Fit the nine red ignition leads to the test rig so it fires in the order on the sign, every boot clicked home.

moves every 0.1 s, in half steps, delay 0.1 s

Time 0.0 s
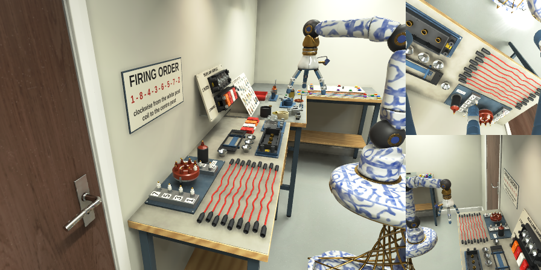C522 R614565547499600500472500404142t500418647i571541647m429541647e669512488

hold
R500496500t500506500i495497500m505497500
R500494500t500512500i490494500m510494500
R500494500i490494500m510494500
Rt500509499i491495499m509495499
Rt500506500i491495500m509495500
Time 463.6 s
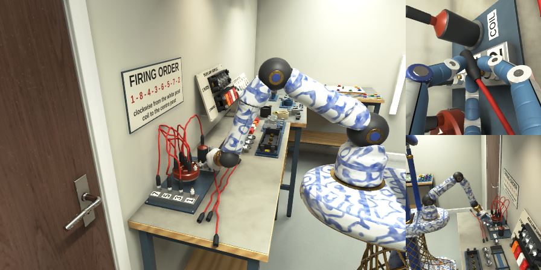C522 R504634515475546585513589455015t500482648i513506649m487505647e553533452

Rt500507497
Ri489495495m509497496
Rt500519491i474487483m523489485
Rt500529482i463480468m535482471
Rt500532479i461479463m538481466
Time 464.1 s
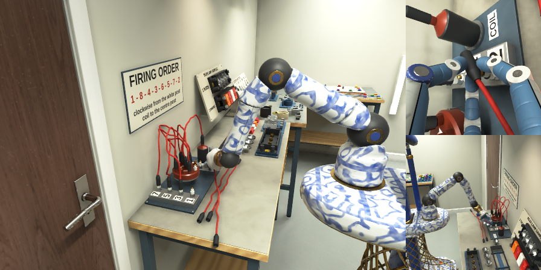C522 R504635516475546585513589455012t500484647i512506648m488505647e553533452

R500500500
R500492500493502502500m537482467
R500480500484502504500t500530480
R499468502472504504500i462478464
R497460503460506507500
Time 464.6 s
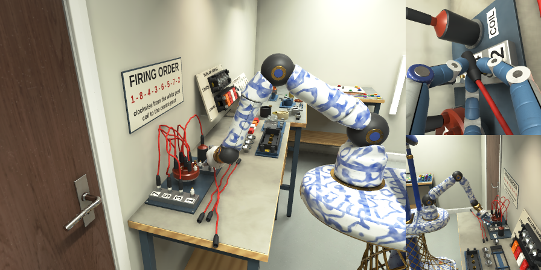C522 R504632515475552582511585449010t500485646i511506648m489505646e555530453

R494462507450510509500
R491466508443512509500
R485474508439512510500
R485478508439510510500
R483482510439512510500
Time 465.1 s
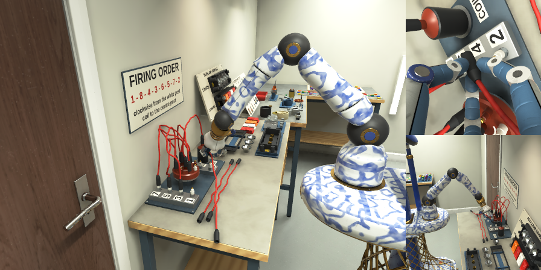C522 R502625516476582553499554416010t500485646i511506648m489505646e569516465

R482484512440512508500
R480490513438512505500
R477496514438512505500
R476502512441512502500
R476506510448512500500
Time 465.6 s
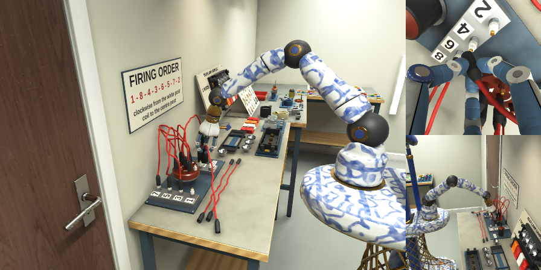C522 R497623518475597509487505401010t500485646i511506648m489505646e581523492

R481508507461508499500
R488506507475506501500
R495502503487502502500
hold
hold
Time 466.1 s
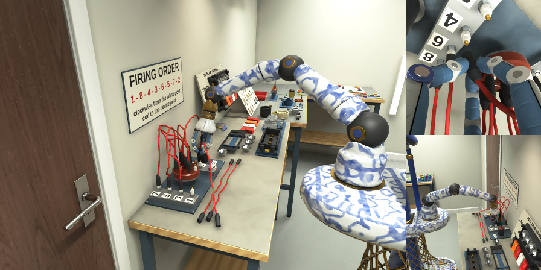C522 R494624519475596485482480404010t500485646i511506648m489505646e581536504

hold
hold
R501510502497500495500t500529481m537482466
R501518502494500492500
R501524504493500494500
